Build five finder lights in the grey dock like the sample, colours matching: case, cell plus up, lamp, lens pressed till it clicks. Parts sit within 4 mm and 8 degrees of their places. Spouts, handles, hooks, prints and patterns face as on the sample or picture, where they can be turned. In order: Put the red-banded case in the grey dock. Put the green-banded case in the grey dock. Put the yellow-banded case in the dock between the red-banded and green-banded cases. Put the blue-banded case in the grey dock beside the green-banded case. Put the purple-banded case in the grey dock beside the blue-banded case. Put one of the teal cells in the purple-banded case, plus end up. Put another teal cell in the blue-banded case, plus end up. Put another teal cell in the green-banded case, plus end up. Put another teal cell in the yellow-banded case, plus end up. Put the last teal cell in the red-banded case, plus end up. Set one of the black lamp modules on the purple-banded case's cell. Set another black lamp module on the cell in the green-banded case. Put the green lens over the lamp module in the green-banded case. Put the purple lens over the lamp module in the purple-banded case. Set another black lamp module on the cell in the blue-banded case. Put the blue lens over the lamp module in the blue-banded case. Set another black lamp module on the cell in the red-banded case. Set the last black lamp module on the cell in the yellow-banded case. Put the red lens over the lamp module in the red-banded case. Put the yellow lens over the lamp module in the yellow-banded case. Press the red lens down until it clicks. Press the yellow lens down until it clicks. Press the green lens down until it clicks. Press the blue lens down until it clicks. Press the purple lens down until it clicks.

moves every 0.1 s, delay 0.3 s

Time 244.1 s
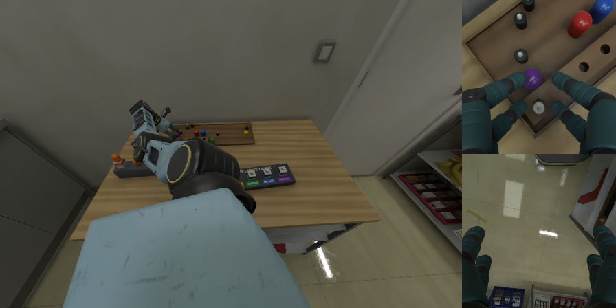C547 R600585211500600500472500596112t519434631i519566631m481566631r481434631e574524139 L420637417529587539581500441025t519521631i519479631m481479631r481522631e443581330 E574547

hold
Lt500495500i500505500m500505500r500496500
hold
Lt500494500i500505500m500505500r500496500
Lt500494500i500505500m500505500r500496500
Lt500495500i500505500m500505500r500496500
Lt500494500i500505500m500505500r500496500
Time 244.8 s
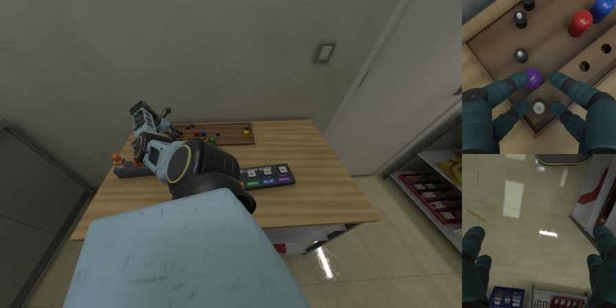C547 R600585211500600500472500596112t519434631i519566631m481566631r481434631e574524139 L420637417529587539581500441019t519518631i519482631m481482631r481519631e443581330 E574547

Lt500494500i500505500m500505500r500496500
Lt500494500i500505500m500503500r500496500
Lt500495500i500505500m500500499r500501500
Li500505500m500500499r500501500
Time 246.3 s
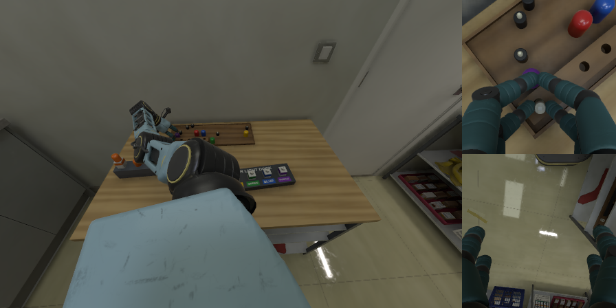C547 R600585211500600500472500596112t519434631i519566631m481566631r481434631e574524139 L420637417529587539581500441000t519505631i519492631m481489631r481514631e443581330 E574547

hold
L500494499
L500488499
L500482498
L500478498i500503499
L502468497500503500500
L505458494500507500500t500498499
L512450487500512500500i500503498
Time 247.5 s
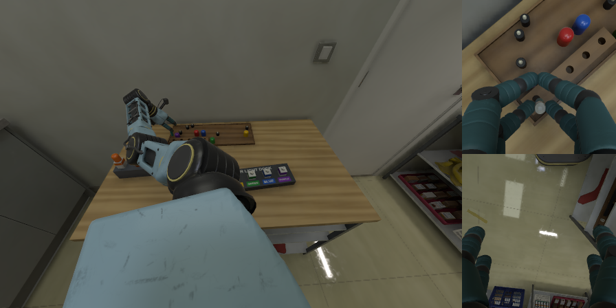C547 R600585211500600500472500596112t519434631i519566631m481566631r481434631e574524139 L422622415531587537577500436000t519505631i519492631m481489631r481514631e439579327 E574547

L544474455499522499500
L546480453499522499500
L546485452499522499500
L547489451499522499500e499514476
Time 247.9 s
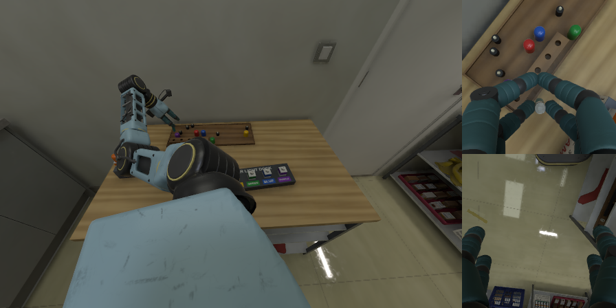C547 R600585211500600500472500596112t519434631i519566631m481566631r481434631e574524140 L433608405537588530561501421000t519505631i519492630m481489631r481514631e436582319 E574547

L547492451499522499500e494507473
L547496451499523499500e494506473
L547499451499523498500e496506475
L547503450499523498500e495503474
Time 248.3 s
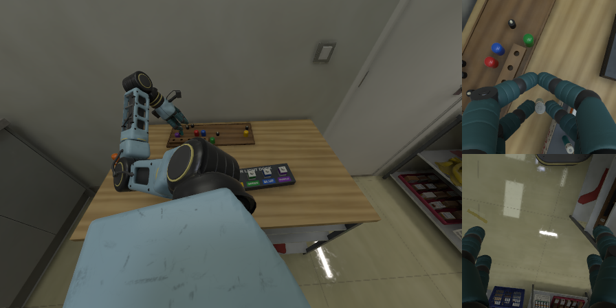C547 R599585211500600500472500596112t519434631i519566631m481566631r481434631e574524140 L448602390543588520540501408000t519505631i519492630m481489631r481514631e435588311 E574547

L547506450499522498500e497503475
L547510451499522499500e499505477
L546514452499522499500
L545520453499522499500
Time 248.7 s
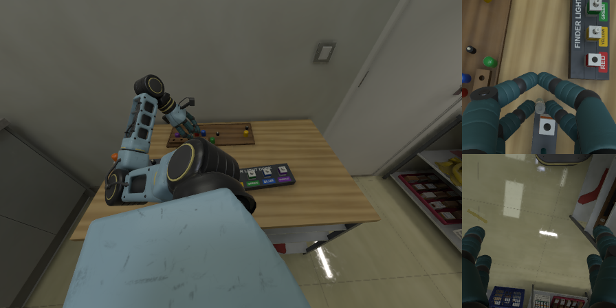C547 R599585211500600500472500596112t519434631i519566631m481566631r481434631e574524140 L464602374547588509516501401000t519505631i519492630m481489631r481514631e433590302 E574547

L543526455499522499500
L537535461499522499500
L531540467499521498500
L520540477499517499500
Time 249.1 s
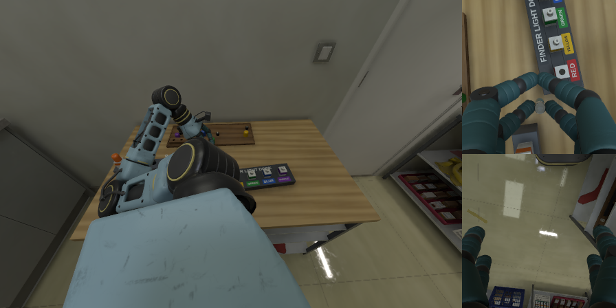C547 R599585211500600500472500596112t519434631i519566631m481566631r481434631e574524140 L479606357547588497491501400000t519505631i519492630m481489631r481514631e433592294 E574547

L511534487499511499500
L504522494
hold
hold
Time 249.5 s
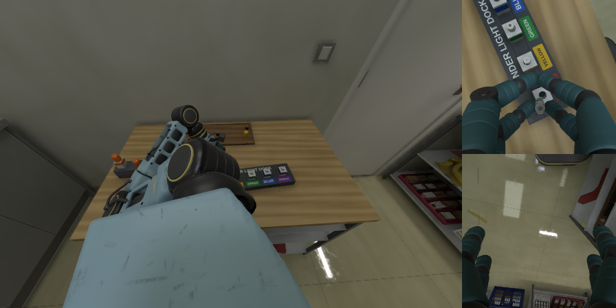C547 R599585211500600500472500596112t519434631i519566631m481566631r481434631e573524140 L490618346546588485469500405000t519505631i519492630m481489631r481514631e436596288 E574547

hold
Li500504499
hold
hold
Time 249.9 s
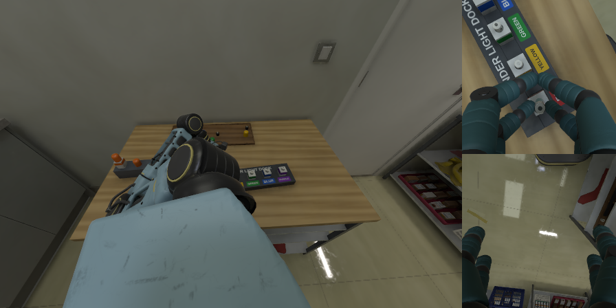C547 R599585211500600500472500596112t519434631i519566631m481566631r481434631e574524140 L491624344545588482464500407000t519505631i519492630m481489631r481514631e437597287 E574547

hold
L499500500
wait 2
L499500500
L498501500
L497502500
L497502500
L498502500
L499502500
L500504500
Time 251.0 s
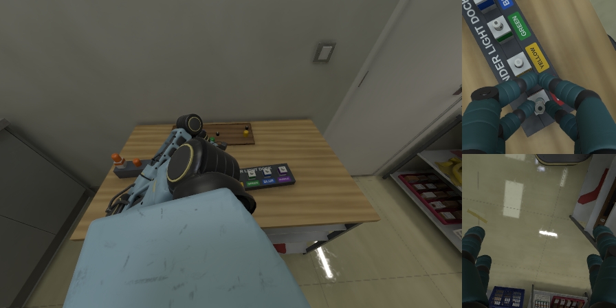C547 R599585211500600500472500596112t519434631i519566631m481566631r481434631e574524140 L491624345545587482464500407000t519505631i519492631m481489631r481514631e437597287 E574547

L500505500
L499505499
L499503499
hold
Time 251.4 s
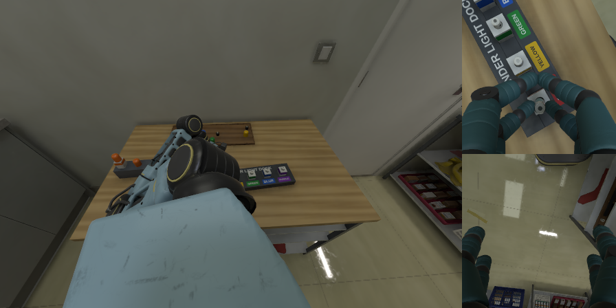C547 R599585211500600500472500596112t519434631i519566631m481566631r481434631e574524140 L491625345545587482464500407000t519505631i519492631m481489631r481514631e437597286 E574547

hold
hold
L500506500
L500513500
L499519500
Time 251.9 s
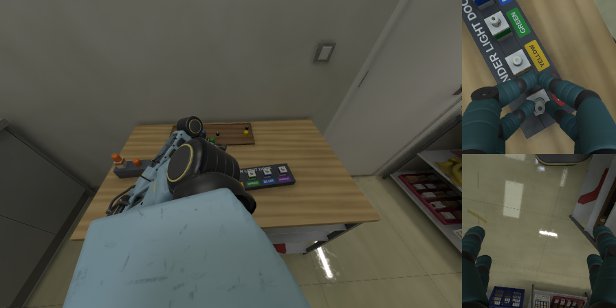C547 R599585211500600500472500596112t519434631i519566631m481566631r481434631e574524140 L491627345545588482464500407000t519505631i519492631m481489631r481514631e437597286 E574547

L499520499
L499514499
hold
hold
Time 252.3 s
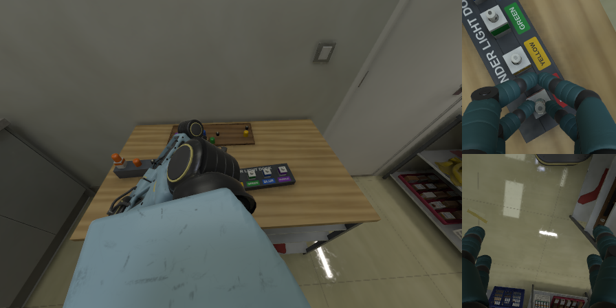C547 R599585211500600500472500596112t519434631i519566631m481566631r481434631e574524140 L491631345545587482464500407000t519505631i519492631m481489631r481514631e438598285 E574547

hold
hold
Lt500499499i500503499
Lt500503500i500499500m500502499r500497499
Lt500511500i500491500m500495499r500503499
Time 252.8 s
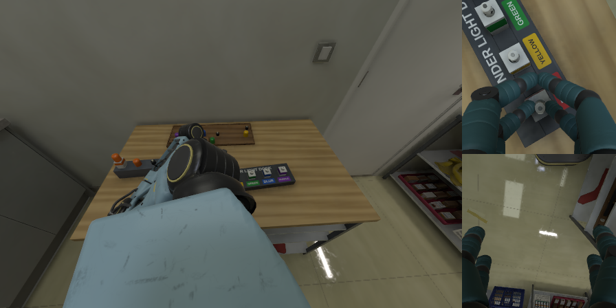C547 R599585211500600500472500596112t519434631i519566631m481566631r481434631e573524140 L490633345545588483464500407000t519505631i519492631m481489631r481514631e438598284 E574547

Lt500516501i500486501m500491500r500507500
Lm500490500r500507500
Lm500491500r500507500
Li500497500m500496501r500506501
Lr500505501
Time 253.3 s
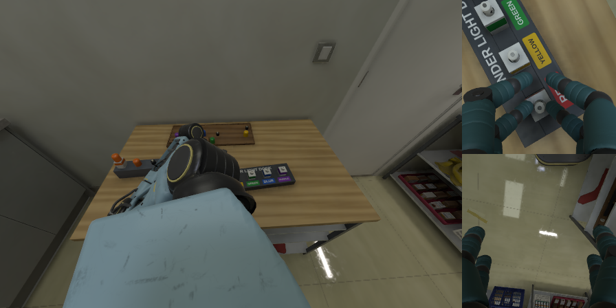C547 R599585211500600500472500596112t519434631i519566631m481566631r481434631e574524140 L490633345545588483464500407018t519517631i519483631m481484631r481517631e438598284 E574547

hold
Lt500499500m500501500
Lr500501500
Lr500498500
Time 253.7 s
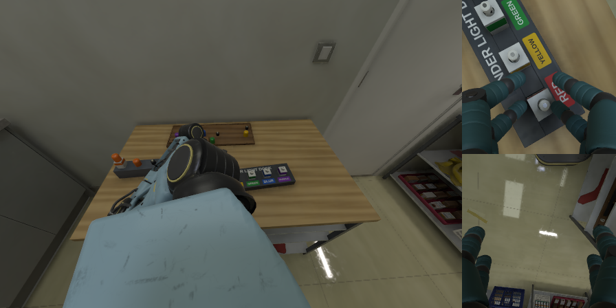C547 R599585211500600500472500596112t519434631i519566631m481566631r481434631e574524140 L490634345545588482464500407027t519522631i519478631m481478632r481522631e438598284 E574547

hold
hold
L501490502t500503500i500498500m500497500r500502500
L503481508500498499500r500502500
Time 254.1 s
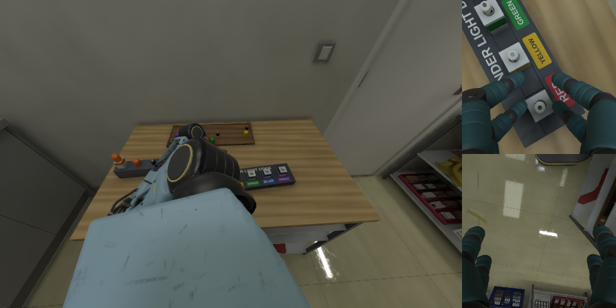C547 R599585211500600500472500596112t519434631i519566631m481566631r481434631e574524140 L490634345545588482464500407026t519521631i519478631m481479632r481523631e438598284 E574547

L509476524501492499500
L514479542501485498500
L520485556501480497500
L522489563501477496500
L524493565502476496500
